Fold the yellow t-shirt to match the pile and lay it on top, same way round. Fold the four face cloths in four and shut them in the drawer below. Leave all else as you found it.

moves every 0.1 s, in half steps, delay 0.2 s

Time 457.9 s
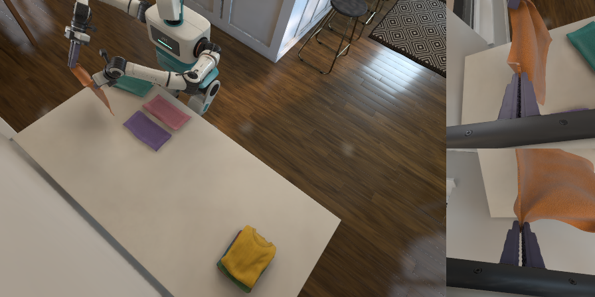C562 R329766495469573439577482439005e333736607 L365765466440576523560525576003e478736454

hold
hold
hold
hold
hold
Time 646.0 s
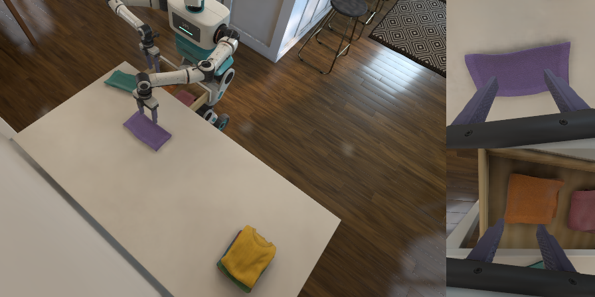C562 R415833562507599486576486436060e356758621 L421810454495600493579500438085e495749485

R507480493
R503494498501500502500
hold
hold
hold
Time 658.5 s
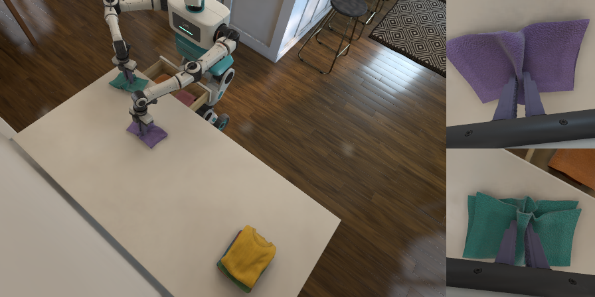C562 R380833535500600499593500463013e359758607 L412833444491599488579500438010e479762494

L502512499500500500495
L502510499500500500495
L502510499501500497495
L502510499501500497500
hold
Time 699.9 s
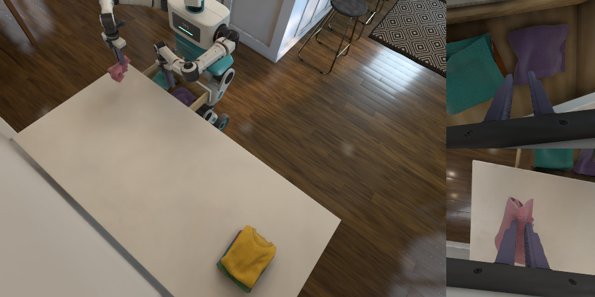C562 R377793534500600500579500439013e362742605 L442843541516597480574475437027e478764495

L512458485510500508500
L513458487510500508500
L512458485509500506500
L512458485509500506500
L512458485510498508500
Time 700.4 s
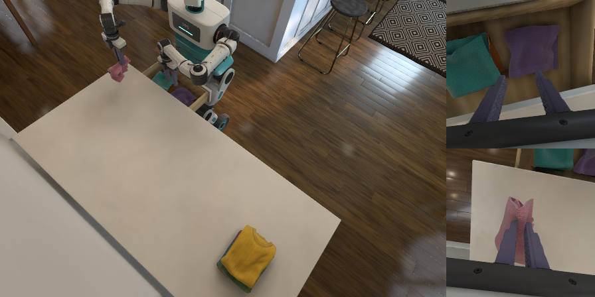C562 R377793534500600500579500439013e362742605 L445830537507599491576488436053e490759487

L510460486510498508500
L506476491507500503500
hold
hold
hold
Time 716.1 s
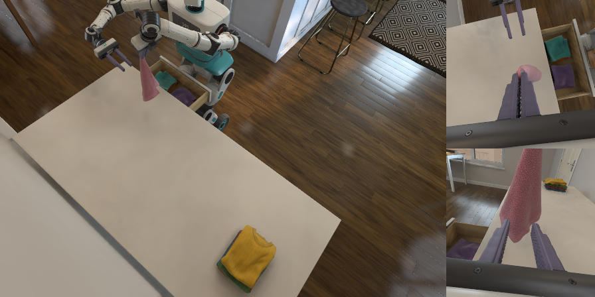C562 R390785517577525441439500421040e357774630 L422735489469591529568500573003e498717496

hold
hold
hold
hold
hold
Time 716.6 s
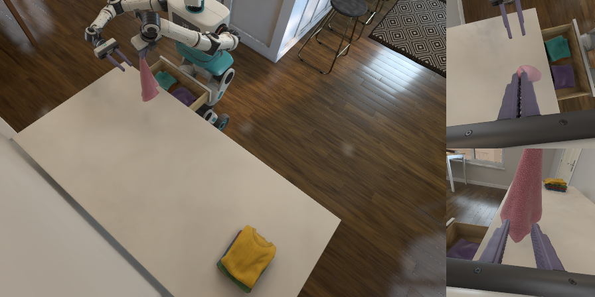C562 R390785517577525441439500421040e357774630 L422735489469591529568500573003e498717496

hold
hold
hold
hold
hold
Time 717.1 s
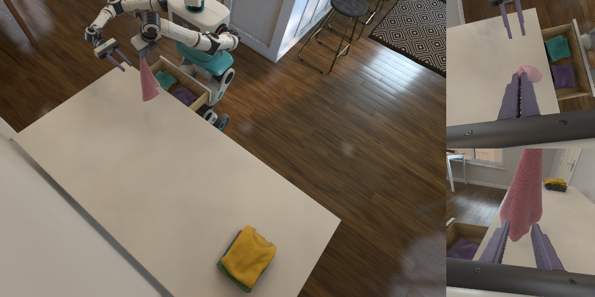C562 R390785517577525441439500421040e357774630 L422735489469591529568500573003e498717496

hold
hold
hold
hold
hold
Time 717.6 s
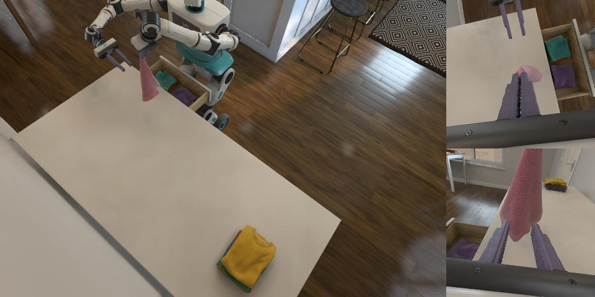C562 R390785517577525441439500421040e357774630 L422735489469591529568500573003e498717496

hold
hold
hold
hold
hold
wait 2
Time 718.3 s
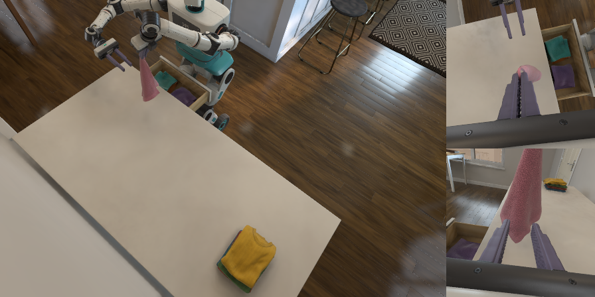C562 R390785517577525441439500421040e357774630 L422735489469591529568500573003e498717496

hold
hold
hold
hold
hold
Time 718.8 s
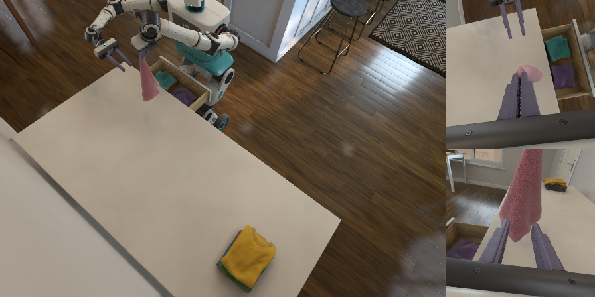C562 R390785517577525441439500421040e357774630 L422735489469591529568500573003e498717496

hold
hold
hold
R501500502500504500500e499492513 L497498495502488499500
R503498505500508500500 L494498492504476499500
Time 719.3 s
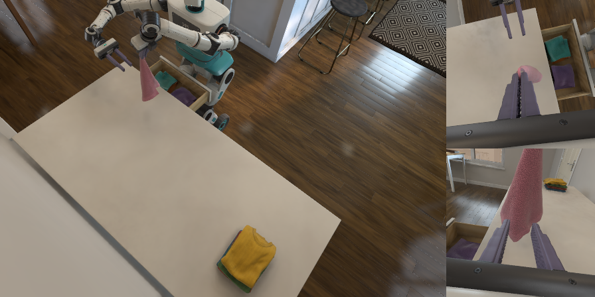C562 R390785517577525441439500421040e357774630 L422735489469591529568500573003e498717496

R503496505500510500500 L493500490506474498500
R503498505500510500500 L492500488506474498500
R502498503500510500500 L490500490506474498500
R503498505500510500500 L492500491506474498500
R503498505500510500500 L493500490506474498500
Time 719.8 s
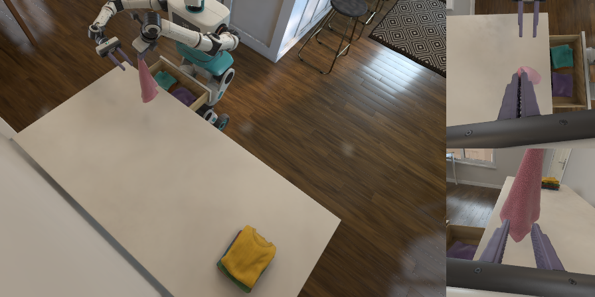C562 R391784518571525434432500427040e357772637 L419735486464590525549495587003e500717496

R503498505500510500500 L493500490506474498500
R502498503500510500500 L493498490505472497500e508492504
R502498503503510501500 L492498491505472497500e506490505
R503496505503510501500 L492498491506474498500
R503496505500510500500 L492500488504474499500
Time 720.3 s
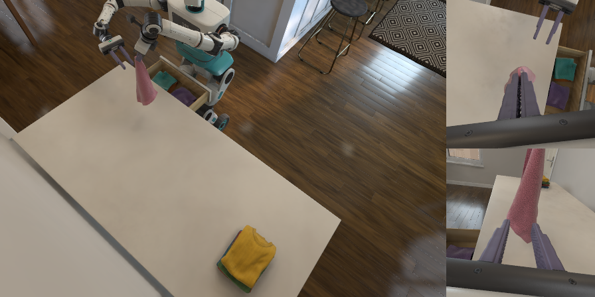C562 R392783520563526427424500435040e358771643 L417735484460590520523489597003e501716496

R502498503500510500500 L492500488504474499500
R502498503500510500500 L492500491506474498500
R503496505500510500500 L492500491506474498500
R503498505500510500500 L493500490506474498500
R502498503500510500500 L493500490506474498500
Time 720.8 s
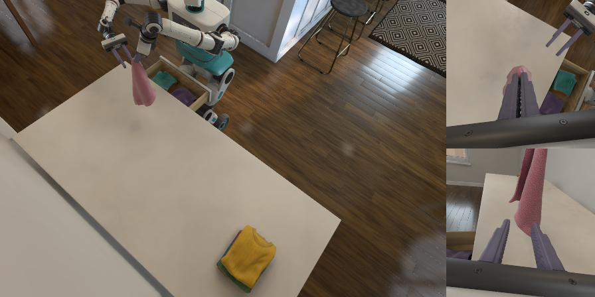C562 R392783521556526422419501442040e359769649 L415735481457589515501484599003e502716496

R504498502500510500500 L492500491506474498500
R503500501501510502500 L492500491506474498500
R503500501501510502500 L493498490509474499500
R504500499500512500500 L492498488511474502500
R506500498500512500500 L492500488511474502500
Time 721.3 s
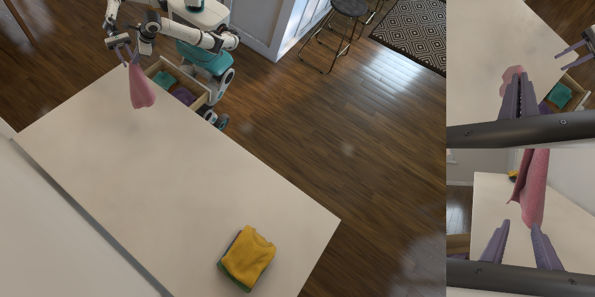C562 R393782521548527417413500450040e360767653 L413735479456589510476477594003e501715497

R505500497500510500500 L493500490510474500500
R503500498500510500500 L492500491510474500500
R503500498500512500500 L492500491510474500500
R504500499500512500500 L493500490510476500500
R504500499503510501500 L492500488510476500500
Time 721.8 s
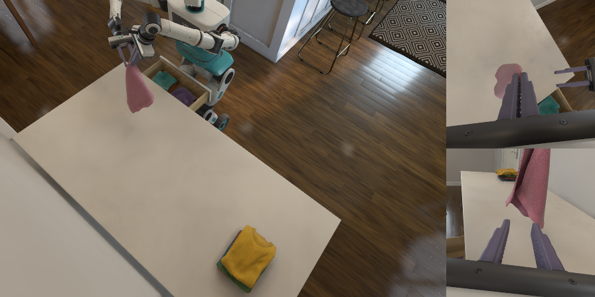C562 R394783521539526412408500460040e360764655 L411735476453588508454468583003e502715496

R503500498503510501500 L492500488511474502500
R505502497500512500500 L492500491511474502500
R506500498500512500500 L493500490510474500500
R504500499500510500500e497484499 L493498490510474500500
R504500499500510500500e499488498 L492498491510474500500
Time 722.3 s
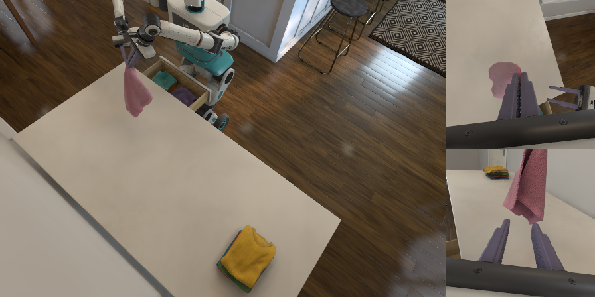C562 R396782520528527408404500471040e360760655 L409735473450587505435459564003e501715497

R508500497502510499500e497500495 L492500491510474500500
R505500497502512499500 L493500490510474500500
R503500498500512500500 L493500490510474500500
R503498498500510500500 L493498490508476502500
R502498499500506500500 L496500493506486501500
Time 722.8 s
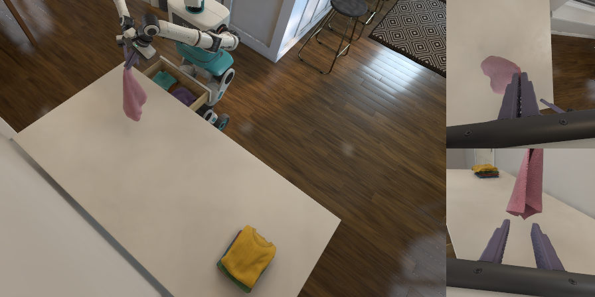C562 R397783520519528406402500481040e360761654 L407735470449586501422454542003e499715498

hold
hold
hold
hold
hold
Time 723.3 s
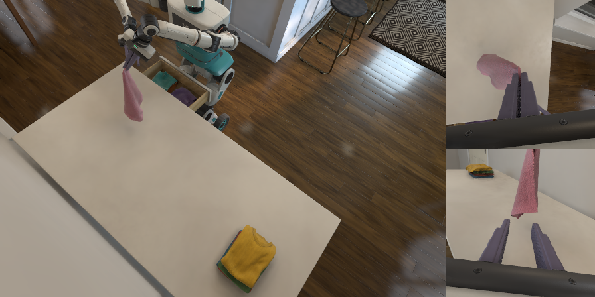C562 R398782519517528405402500482040e359762654 L406735470449586500421453538003e499715498

hold
hold
hold
hold
hold
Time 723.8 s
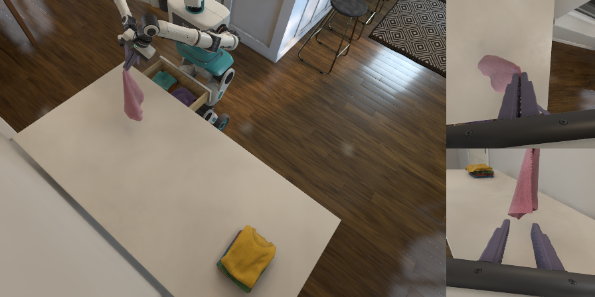C562 R398782519517528405402500482040e359762654 L406735470449586500421453538003e499715498

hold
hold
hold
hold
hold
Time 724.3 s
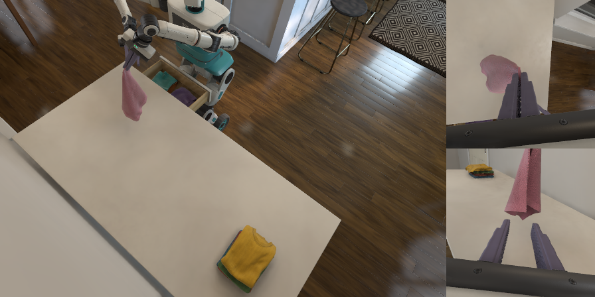C562 R398782519517528405402500482040e359762654 L406735470449586500421453538003e499715498

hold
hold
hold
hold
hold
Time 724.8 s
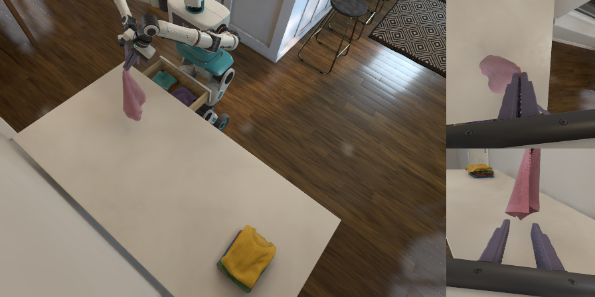C562 R398782519517528405402500482040e359762654 L406735470449586500421453538003e499715498

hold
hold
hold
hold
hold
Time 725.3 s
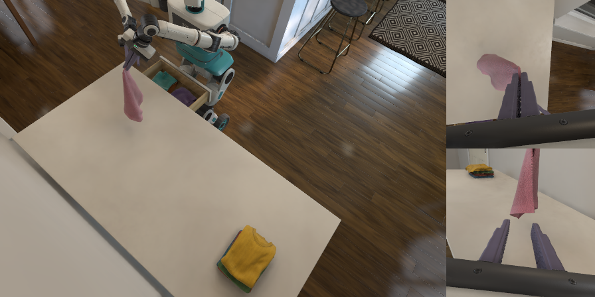C562 R398782519517528405402500482040e359762654 L406735470449586500421453538003e499715498

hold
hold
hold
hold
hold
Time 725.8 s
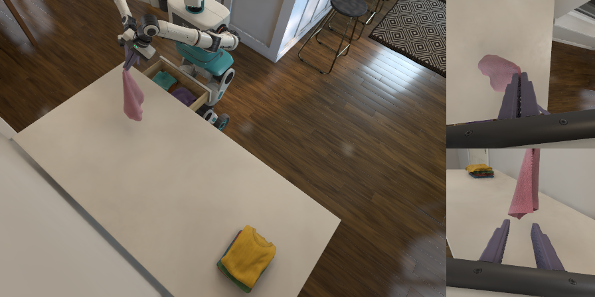C562 R398782519517528405402500482040e359762654 L406735470449586500421453538003e499715498

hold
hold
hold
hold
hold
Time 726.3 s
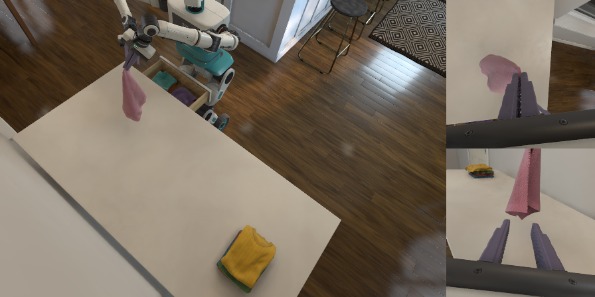C562 R398782519517528405402500482040e359762654 L406735470449586500421453538003e499715498

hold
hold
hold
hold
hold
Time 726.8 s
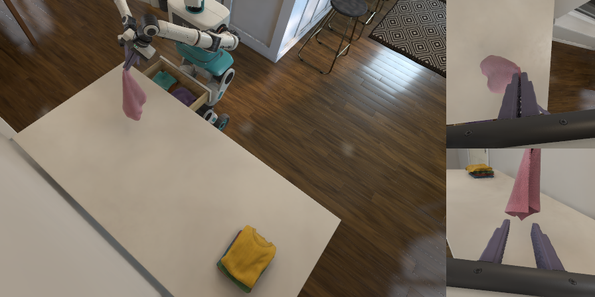C562 R398782519517528405402500482040e359762654 L406735470449586500421453538003e499715498

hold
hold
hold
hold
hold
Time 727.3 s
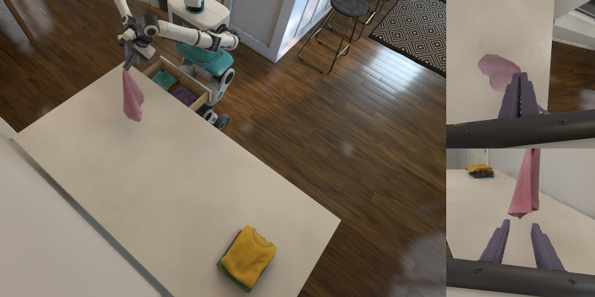C562 R398782519517528405402500482040e359762654 L406735470449586500421453538003e499715498

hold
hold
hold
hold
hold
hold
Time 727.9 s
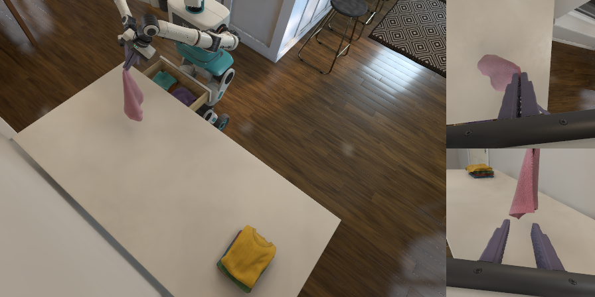C562 R398782519517528405402500482040e359762654 L406735470449586500421453538003e499715498

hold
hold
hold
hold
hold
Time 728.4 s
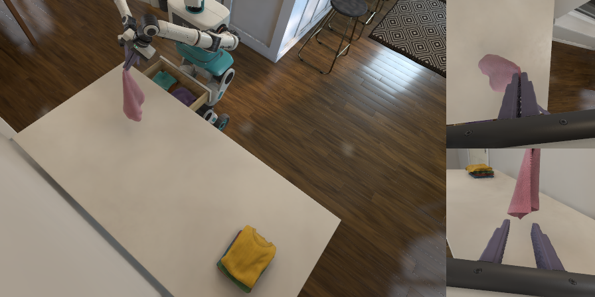C562 R398782519517528405402500482040e359762654 L406735470449586500421453538003e499715498

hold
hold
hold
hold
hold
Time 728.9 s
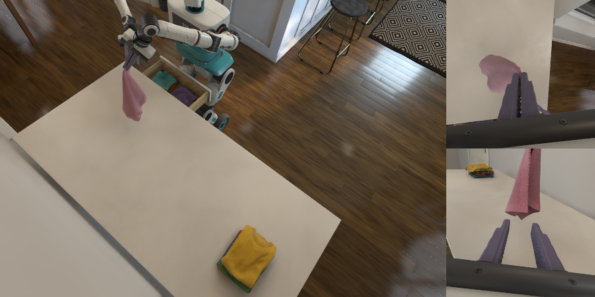C562 R398782519517528405402500482040e359762654 L406735470449586500421453538003e499715498

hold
R501502502500498500500 L502500503497504499500
R501504504497496499500 L506500508494510499500
R499504506497494499500 L507498510493512500500e517492493
R501504504497492499500 L507498510493512500500e517492493
R501504504497492499500 L508500509494514499500e514498495
